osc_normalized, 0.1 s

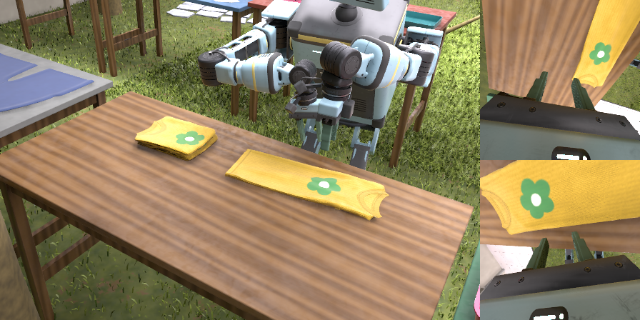R 401 9 126, 1 24 -97, 0 -97 -24, 46. L 663 126 283, 0 0 -100, -100 0 0, 47. Base. Camera 1690 362 881, -76 -35 -54, -44 90 3

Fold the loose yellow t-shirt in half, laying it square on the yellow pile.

[-0.014, 0.015, -0.007, -0.058, -0.050, -0.006, 0.17, 0.000, 0.000, 0.000, 0.000, 0.000, 0.000, 0.15, 0.000, 0.000, 0.000]
